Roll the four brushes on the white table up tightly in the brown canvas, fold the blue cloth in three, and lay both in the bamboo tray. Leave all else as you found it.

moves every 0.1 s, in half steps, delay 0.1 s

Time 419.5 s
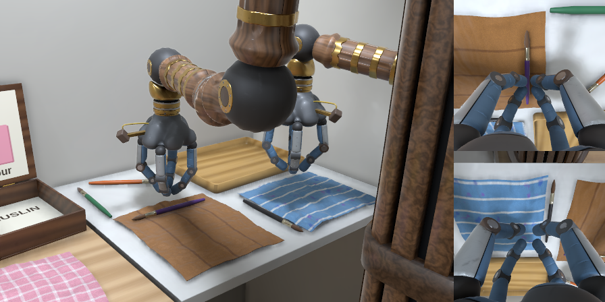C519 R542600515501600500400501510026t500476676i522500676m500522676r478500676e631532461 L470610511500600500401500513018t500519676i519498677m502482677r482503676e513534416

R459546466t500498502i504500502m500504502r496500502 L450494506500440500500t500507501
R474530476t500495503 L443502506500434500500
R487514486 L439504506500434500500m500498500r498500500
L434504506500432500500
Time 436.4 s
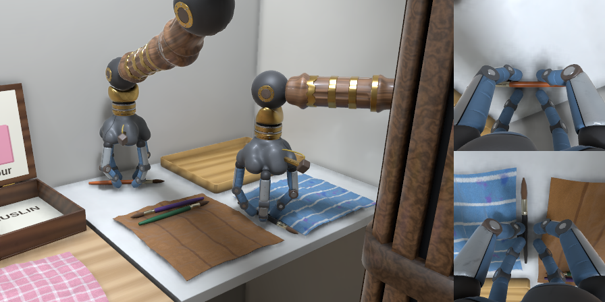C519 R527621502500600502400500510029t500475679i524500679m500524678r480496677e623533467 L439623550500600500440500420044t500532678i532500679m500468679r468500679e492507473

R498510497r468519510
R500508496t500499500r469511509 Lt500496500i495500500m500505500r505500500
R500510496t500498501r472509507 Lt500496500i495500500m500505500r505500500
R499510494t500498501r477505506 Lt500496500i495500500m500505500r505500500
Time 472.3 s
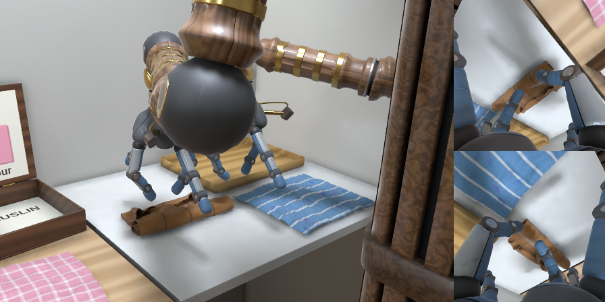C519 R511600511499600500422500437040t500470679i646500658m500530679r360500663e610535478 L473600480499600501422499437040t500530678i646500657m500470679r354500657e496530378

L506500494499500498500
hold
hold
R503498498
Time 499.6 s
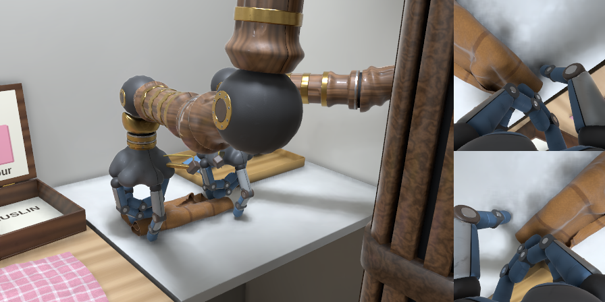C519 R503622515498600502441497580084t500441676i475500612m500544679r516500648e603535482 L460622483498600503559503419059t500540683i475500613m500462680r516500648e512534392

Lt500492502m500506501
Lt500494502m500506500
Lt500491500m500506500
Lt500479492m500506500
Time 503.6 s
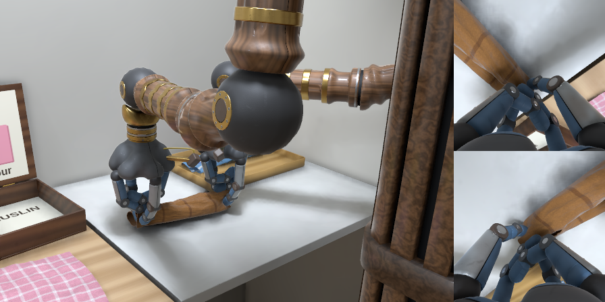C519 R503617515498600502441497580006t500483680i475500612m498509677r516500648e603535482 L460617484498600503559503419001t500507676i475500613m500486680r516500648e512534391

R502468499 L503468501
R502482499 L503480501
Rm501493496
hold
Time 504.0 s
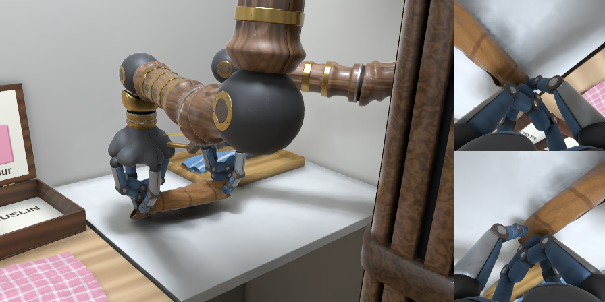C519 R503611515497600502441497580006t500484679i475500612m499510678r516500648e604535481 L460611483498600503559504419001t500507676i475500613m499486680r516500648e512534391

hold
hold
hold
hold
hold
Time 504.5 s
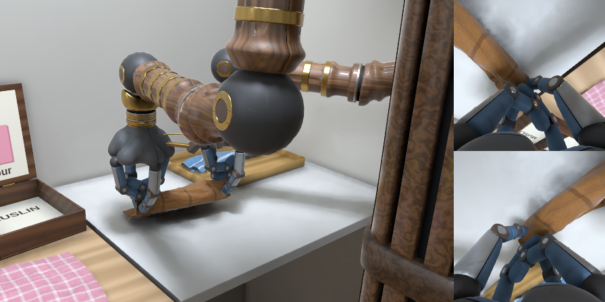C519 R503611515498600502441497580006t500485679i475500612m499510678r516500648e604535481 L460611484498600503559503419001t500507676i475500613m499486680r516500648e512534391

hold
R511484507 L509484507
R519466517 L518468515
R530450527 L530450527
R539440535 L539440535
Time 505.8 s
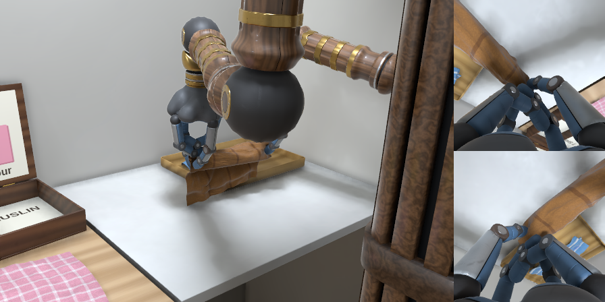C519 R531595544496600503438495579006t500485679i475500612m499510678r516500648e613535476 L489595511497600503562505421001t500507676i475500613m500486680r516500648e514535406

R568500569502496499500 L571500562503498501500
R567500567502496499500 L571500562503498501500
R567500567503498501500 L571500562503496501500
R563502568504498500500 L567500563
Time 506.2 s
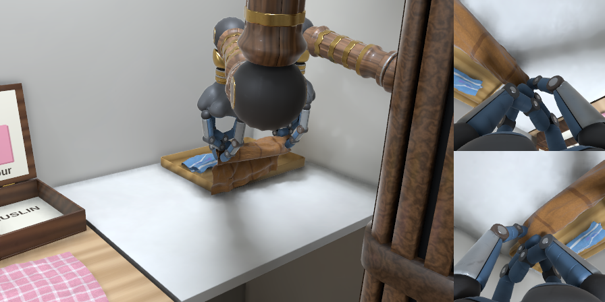C519 R545596559496600504436494577006t500485679i475500612m499510678r516500648e614535476 L504596526496600505563506423001t500507676i475500613m500486680r516500648e517534417

R543506570 L547504568502498499500e524486565
R521510571502498499500 L523510570502498499500
R493512564 L495514563
R472514556 L471516554
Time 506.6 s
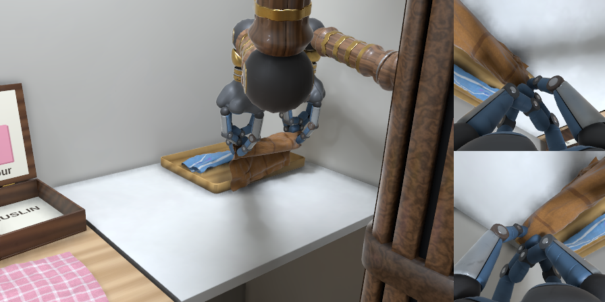C519 R553598575495600505435493576006t500485679i475500612m499510678r516500648e611535481 L513598541496600504565506424001t500507676i475500613m500486680r516500648e522531432

R462516546 L463518543
R462518538 L462518538503500501500
R468520533 L468520533
R473524530 L473524530
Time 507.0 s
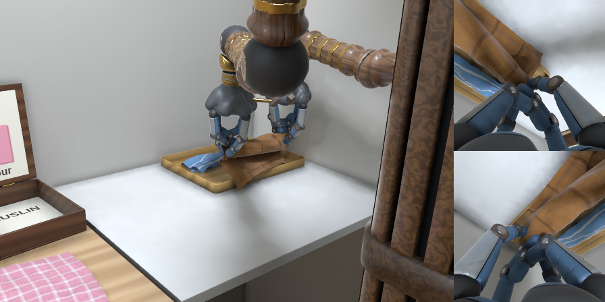C519 R545602586496600505435494576006t500485679i475500612m499511678r516500648e603534492 L505602551496600505565506424001t500507676i475500613m500486680r516500648e522528443

R476526526 L476526526
R479526524 L476526523
R480526521 L479528519
R481528518 L481526518
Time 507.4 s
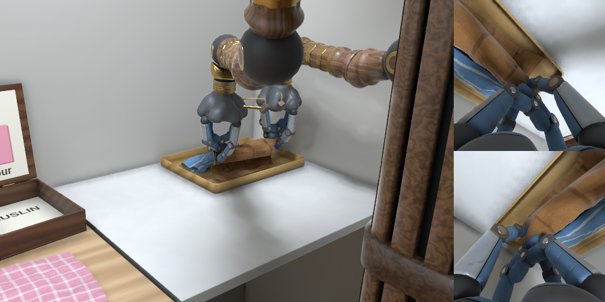C519 R540609592496600505435494576006t500485679i475500612m499511678r516500648e598533498 L500609557496600505564506424001t500507676i475500613m500486680r516500648e520525451

R484526516 L484526516
R488526512 L488526514
R490524511 L489526509
R491524508 L492524507
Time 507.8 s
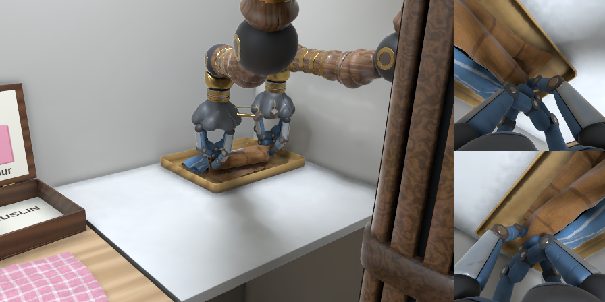C519 R537615596496600505435493576005t500485679i475500612m499511678r516500648e595532503 L496615561496600505565506424001t500507676i475500613m500486680r516500648e519522457

R492524507 L493524504
R494520506 L493520504
R497512502 L495512503
Rm501492495
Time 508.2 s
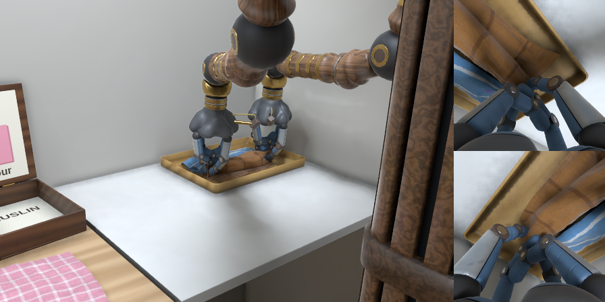C519 R535620598496600505435493576004t500486678i475500612m499510677r516500648e593531506 L495620563496600505565507424001t500506676i475500613m500486680r516500648e518519461

Rm502488493 L501498497
Rm503488493
hold
hold
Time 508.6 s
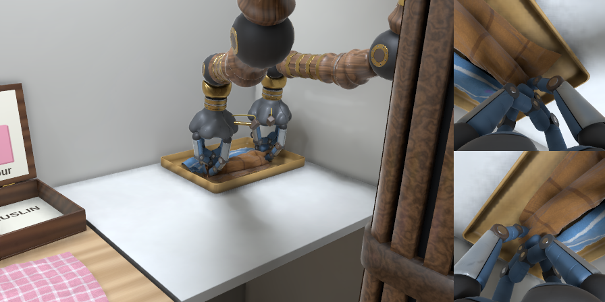C519 R535620598495600505435493576003t500486678i475500612m500508676r516500648e592531506 L495621563496600505565507424001t500507676i475500613m500486680r516500648e517519461

Rm501492496
Rm501494497 L498498497
hold
Rm501489494
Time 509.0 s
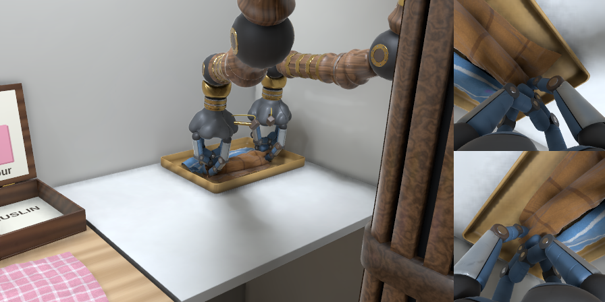C519 R535620598495600505435493576003t500486678i475500612m500509677r516500648e592531506 L495621563496600505565507424001t500507676i475500613m500486680r516500648e517519461

L499500498
hold
Rm502488493
hold
Rm503487492 Lt500500499m500506496
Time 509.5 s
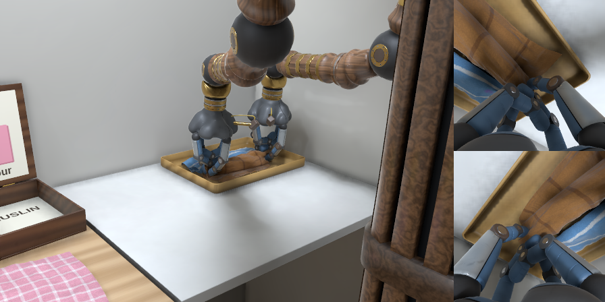C519 R535620598495600505435493576003t500486678i475500612m500508676r516500648e592531506 L494621563496600505565507424001t500507676i475500613m500486680r516500648e517519461

Rm502490494 Lt500511503m500495500
Rm501493496 Lt500511503
Rm500494497 Lt500511502m500497500
Rm500495497 Lt500507501
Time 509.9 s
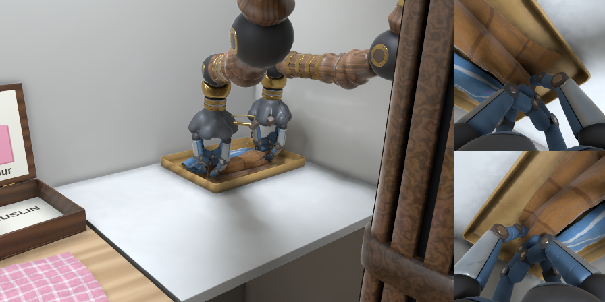C519 R535620598495600505435493576003t500486678i475500612m500508676r516500648e592531506 L494621563496600505565507424014t500517678i475500613m500483679r516500648e517519461

Lt500503499
Lt500499498
Lt500497497
Lt500497497
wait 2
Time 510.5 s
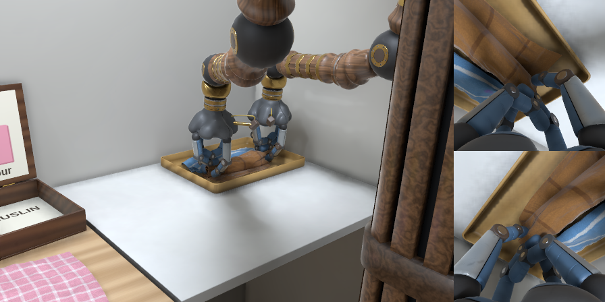C519 R535620598495600505435493576003t500486678i475500612m500509676r516500648e593531506 L494621563496600505565507424015t500518675i475500613m500483679r516500648e517519461

hold
Rt500496500m500508502 Lt500500501
Rt500492501
Rm500508503
Rt500498499m501511504
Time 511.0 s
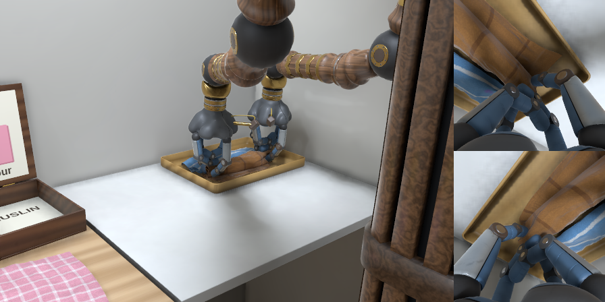C519 R535621598495600505435493576010t500482678i475500612m500512676r516500648e593531506 L494621563496600505565507424015t500517675i475500613m500483679r516500648e517519461

Rt500501498m501505502
Rt500502497m500501500
Rt500503497m500497499
Rt500502498
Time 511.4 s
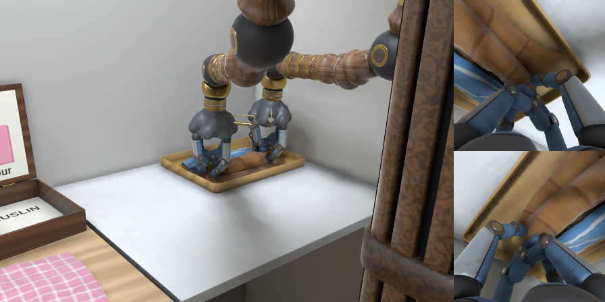C519 R535621598496600505435493576020t500481677i475500612m500520680r516500648e593531506 L494621563496600505565507424015t500517675i475500613m500483679r516500648e517519461

hold
hold
hold
hold
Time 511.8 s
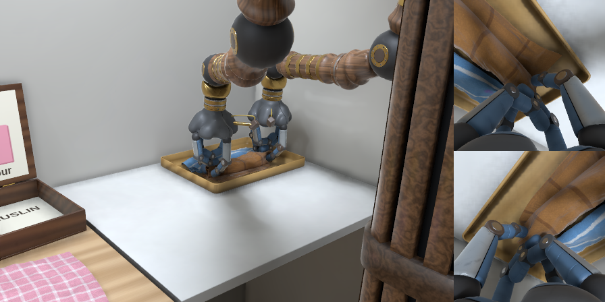C519 R535621598496600505435493576015t500483675i475500612m500518679r516500648e593531506 L494621563496600505565507424015t500517675i475500613m500483679r516500648e517519461

R498498497
hold
hold
hold
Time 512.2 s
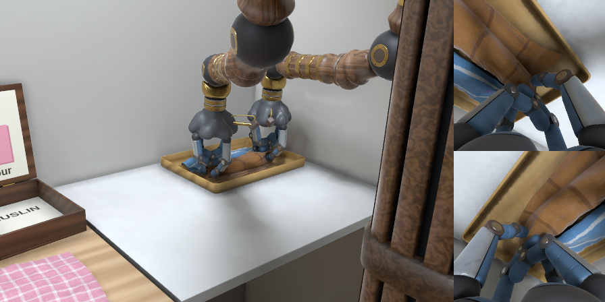C519 R535621597496600505435493576015t500483675i475500612m500518679r516500648e593531506 L494621563496600505565507424015t500517675i475500613m500483679r516500648e517519461

R507488505 L491488489
R516476511 L483476482
R508460509 L486462492
R493450500 L497450506502500499500
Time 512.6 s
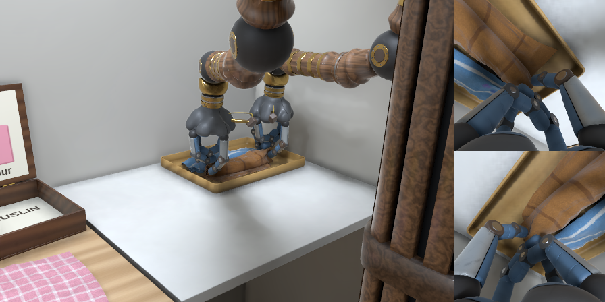C519 R537618599495600505435493576015t500483675i475500612m500517679r516500648e593531506 L492618561496600505565507424015t500517675i475500613m500483679r516500648e517521459

R473460493494500506500 L510460522506500494500
R461482486489500513500 L517482534509500488500
R460502487488500514500 L518502536511500487500
R465514488489500513500 L518514531511500487500
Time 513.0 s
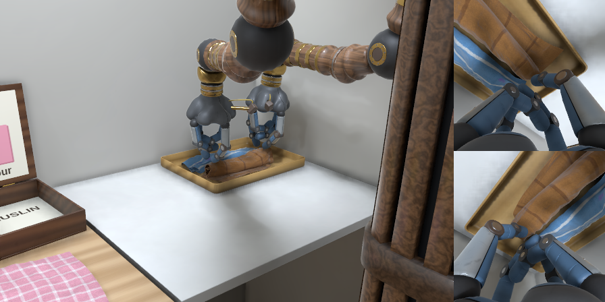C519 R531611597489599500436493576015t500483675i475500612m500517679r516500648e592530507 L495611567501599510565507424015t500517675i475500613m500483679r516500648e517520459

R479524492 L512526516507500491500
R495532491 L505530501
R507524484 L510524485
R518512475 L518514475
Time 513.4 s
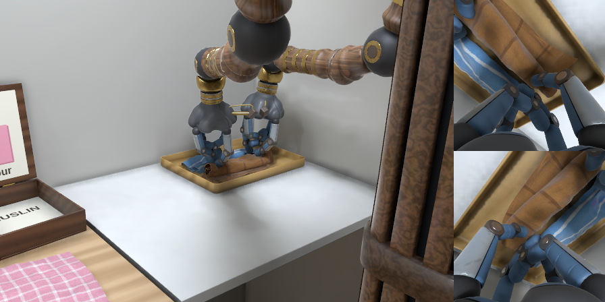C519 R527617596485599496436493577015t500483675i475500612m500517679r516500648e590529510 L497617571506599514565506425015t500517675i475500613m500483679r516500648e516518463

R522504471t500499501 L521504472
R523502472 L521502469
R522502471 L522502471
R522500471 L522502471
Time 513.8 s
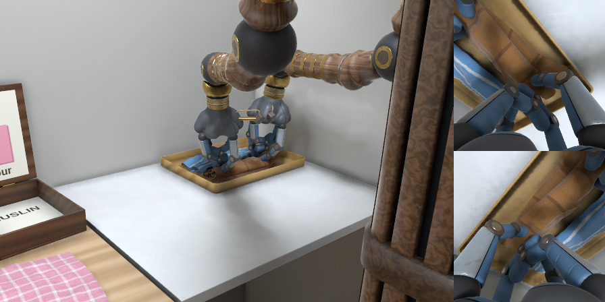C519 R532619590485599497436493577016t500482675i475500612m500517679r516500648e594531504 L502619565506599514565507425015t500517675i475500613m500483679r516500648e518522457

R522500471 L522500471
R522496473 L521496472
R514478480 L514476480
R505456493 L505456493
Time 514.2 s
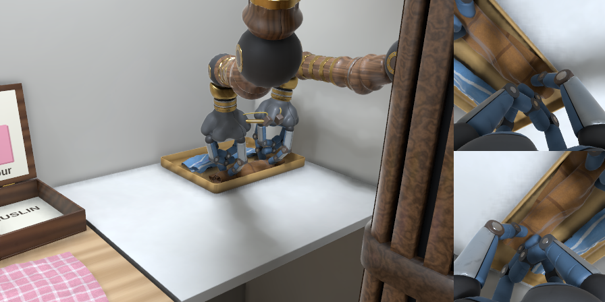C519 R536618585485599497436493577016t500482675i475500612m500517679r516500648e599533498 L506618559506599514565507425015t500517675i475500613m500483679r516500648e520525449

R499450498 L497452499e507500500
R497458502 L496460500
R497476502 L498474501
R499490498
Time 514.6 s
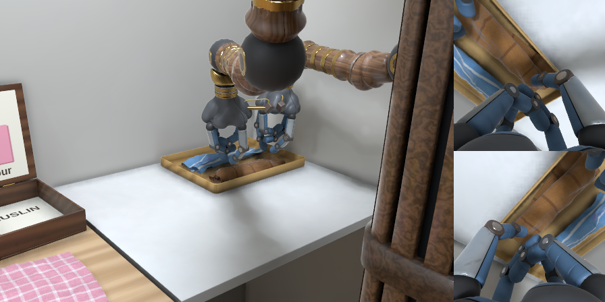C519 R536609585485599497436492576016t500482675i475500612m500517679r516500648e600534497 L506609559506599514565507425015t500517675i475500613m500483679r516500648e521526447

hold
hold
R492498498500488500500 L498494480500504500500
R485498497502474499500 L493490460498508501500
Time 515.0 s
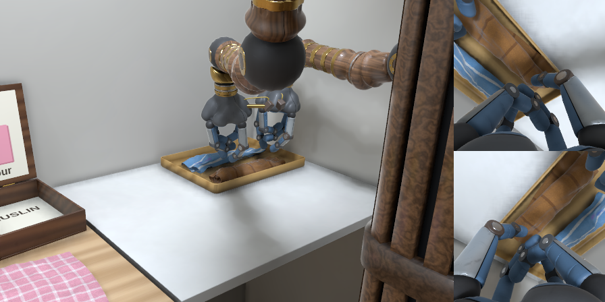C519 R536609585485599496435493576016t500482675i475500612m500517679r516500648e600533497 L506608559506599514565507424015t500517675i475500613m500483679r516500648e521526448

R477498497504458500500 L486484436495514503500
R471498494506446499500 L482478418493518504500
R465498495506438499500 L479474405493520504500
R462498494508432498500 L477474402493520504500
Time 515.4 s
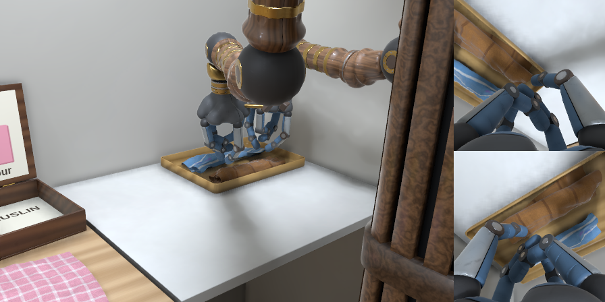C519 R531609585487599495413491549016t500482675i475500612m500517679r516500648e597533500 L503604545505599510556506417015t500517675i475500613m500483679r516500648e519530437

R462498494508430498500 L478476399491520505500
R463498496506432499500 L479476401491522505500
R463498496506432499500 L478476404491522505500
R465498495507432500500 L480478410491518505500
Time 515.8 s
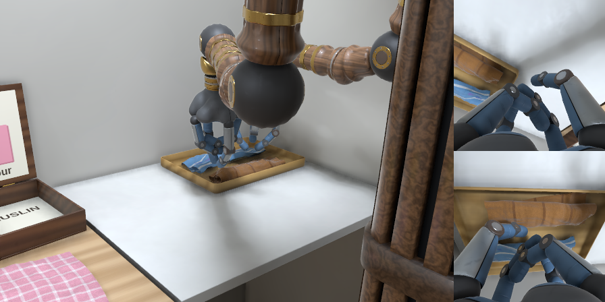C519 R523609584492599494400491499016t500482675i475500612m500517679r516500648e592531504 L499599523502600505542504409015t500517675i475500613m500483679r516500648e517534419

R468500493507432500500 L486482429493514504500
R472500496506434499500 L491488452495510503500
R476504498506440499500 L495494475
R477512497506450499500 L498498492496502500500
